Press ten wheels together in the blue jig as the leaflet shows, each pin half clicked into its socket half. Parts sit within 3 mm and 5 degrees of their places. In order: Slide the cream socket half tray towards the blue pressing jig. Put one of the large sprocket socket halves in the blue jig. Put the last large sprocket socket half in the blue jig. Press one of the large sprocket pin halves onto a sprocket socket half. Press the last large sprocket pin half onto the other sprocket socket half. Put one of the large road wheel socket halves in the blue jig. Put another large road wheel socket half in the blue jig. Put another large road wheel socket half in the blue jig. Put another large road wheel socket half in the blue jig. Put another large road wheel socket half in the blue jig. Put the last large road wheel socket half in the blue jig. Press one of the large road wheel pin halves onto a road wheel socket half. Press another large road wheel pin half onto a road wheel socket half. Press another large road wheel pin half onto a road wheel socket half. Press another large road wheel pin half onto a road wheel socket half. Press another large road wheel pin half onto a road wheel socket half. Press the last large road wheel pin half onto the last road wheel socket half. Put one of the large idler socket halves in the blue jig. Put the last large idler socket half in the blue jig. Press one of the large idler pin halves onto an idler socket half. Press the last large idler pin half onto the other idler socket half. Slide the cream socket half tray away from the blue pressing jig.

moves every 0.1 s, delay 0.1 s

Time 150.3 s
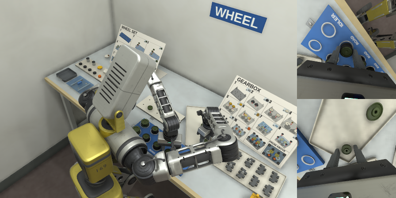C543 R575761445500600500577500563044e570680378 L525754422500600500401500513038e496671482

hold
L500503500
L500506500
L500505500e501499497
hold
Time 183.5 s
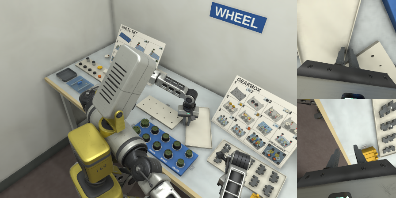C543 R579736364500600500577500563044e543697304 L554762476500600500401500513013e489687500

L500500500500500500486
hold
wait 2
L500499500
L500498500e501494498
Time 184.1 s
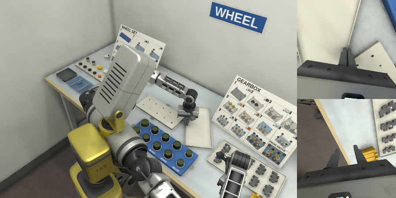C543 R579736364500600500577500563044e543697304 L554762476500600500401500513002e489687500

L500495500e500494499
L501491500
L501488500
L500485500
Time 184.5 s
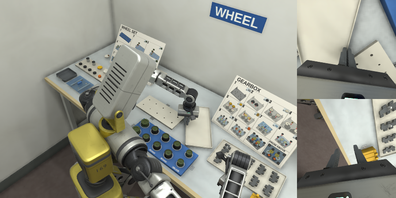C543 R579736364500600500577500563044e543697304 L554760476499600500401499513002e489685499

L500482500
L500480500
L498478503500497499500
L495477506500492499500
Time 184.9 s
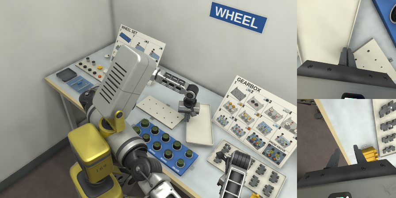C543 R579736364500600500577500563044e543697304 L554753476499600500401499513002e488681500

L490480511500488500500
L484487517500484500500e484485512
L481493521500481500500
L480496522500481500500
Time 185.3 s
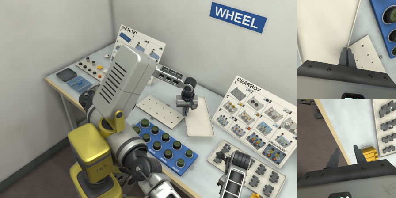C543 R579736364500600500577500563044e543697304 L550745481500600500400500496002e483676503

L480499523500481500500
L482499524500481499500
L485500526500481499500
L490500528500481500500
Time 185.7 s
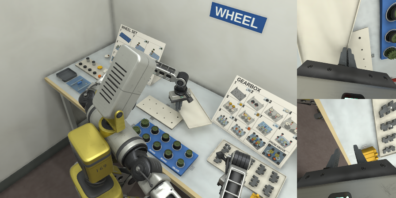C543 R579736364500600500577500563044e543697304 L541745491500600500406500467002e474674510

L497499529500481500500
L504499529500481500500
L510499527500482500500e505501497
L515500526501482500500
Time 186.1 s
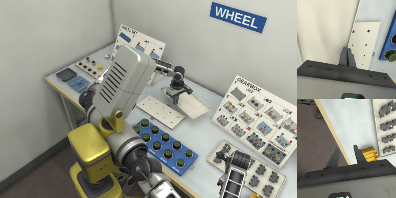C543 R579736364500600500577500563044e543697304 L539745503500600499419499441002e470675514

L518500524501485499500
L518502522501492499500
L516505519501497499500
L513510515
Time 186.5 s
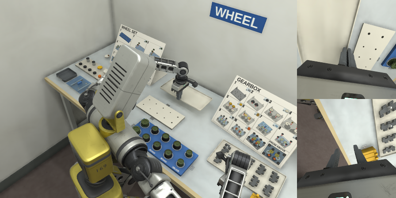C543 R579736364500600500577500563044e543697304 L546745513500600499433499426002e475678510

L510515512
L507517508
L505516505
L503515503
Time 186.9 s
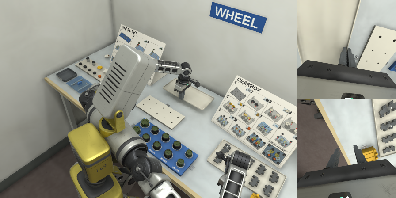C543 R579736364500600500577500563044e543697304 L551751519500600499433499425002e480684508

L501514501
L500512501
L500509500
L500507500
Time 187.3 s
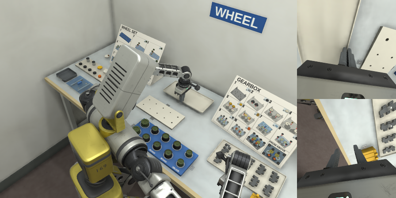C543 R579736364500600500577500563044e543697304 L551758519500600500433500425002e482688507

L501505500
L501504500
L500504500
L500505500
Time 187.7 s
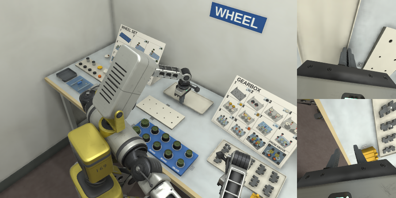C543 R579736364500600500577500563044e543697304 L551760519500600500433500425002e482689507

L500505501
hold
hold
L499502500499500501528
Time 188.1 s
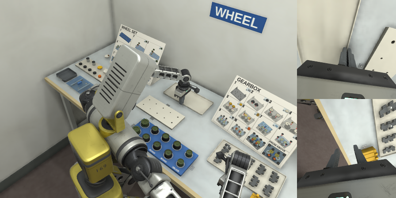C543 R579736364500600500577500563044e543697304 L551762519500600500433500425002e482690507

hold
L500501500500500500500
hold
L500500500e501496499
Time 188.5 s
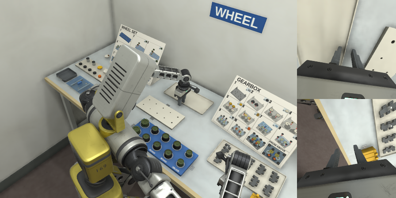C543 R579736364500600500577500563044e543697304 L551762519500600500433500425030e482691507

L500492500
L500481500500501500500
L498467499500505500500
L495456497500510500500
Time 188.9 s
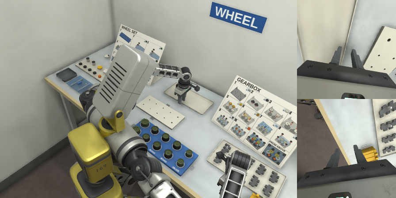C543 R579736364500600500577500563044e543697304 L551757519500600500432500426030e482688507

L486453493500514500500
L476457489500516500500e473469513
L466466484499517500500e465470515
L459476480499518501500
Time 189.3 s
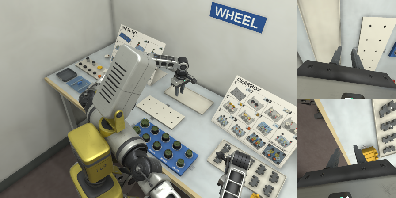C543 R579736364500600500577500563044e543697304 L544738516501600500418501442030e474676511

L454485478500518501500
L452491477500518501500
L452494477499517501500
L452495477499517501500e460495510
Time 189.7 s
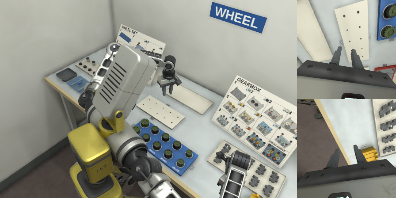C543 R579736364500600500577500563044e543697304 L524732506500600500406500466030e456668518

L453496478500517500500e461496507
L457497479500516501500e465498505
L467498484499512501500
L478499489499508501500
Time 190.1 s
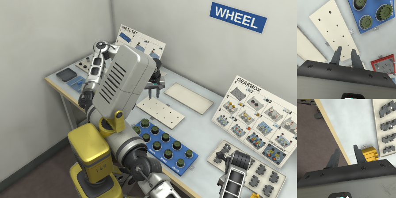C543 R579736364500600500577500563044e543697304 L505730497500600501401500489030e439667521

L489500495
L497500498
hold
hold
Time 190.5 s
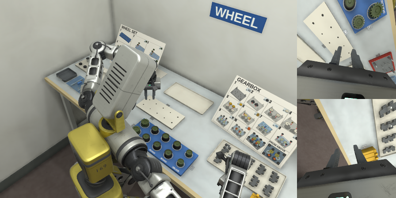C543 R579736364500600500577500563044e543697304 L501729495500600500400500494030e435668522

hold
hold
hold
hold
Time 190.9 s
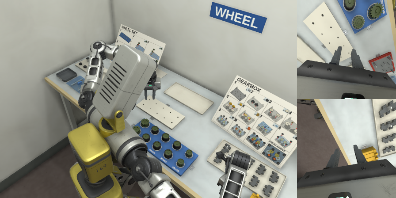C543 R579736364500600500577500563044e543697304 L501729495500600500400500494030e435668522

hold
hold
hold
hold
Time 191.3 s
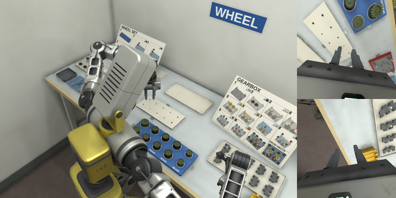C543 R579736364500600500577500563044e543697304 L501729495500600500400500494030e435668522

done
